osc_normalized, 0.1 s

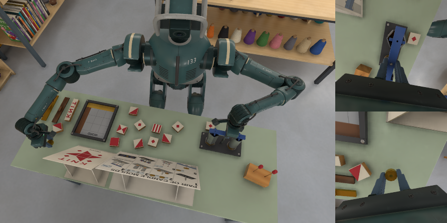R 449 -642 837, 1 1 -100, 97 24 1, 30. L 361 263 941, 0 0 -100, -99 13 0, 20. Base. Camera 763 22 1890, -46 -5 -88, -9 100 -1

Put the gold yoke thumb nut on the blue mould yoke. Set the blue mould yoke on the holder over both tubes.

[0.000, 0.000, 0.000, 0.000, 0.000, 0.000, 0.99, 0.001, 0.001, -0.015, 0.000, 0.000, 0.000, 1.00, 0.000, 0.000, 0.000]
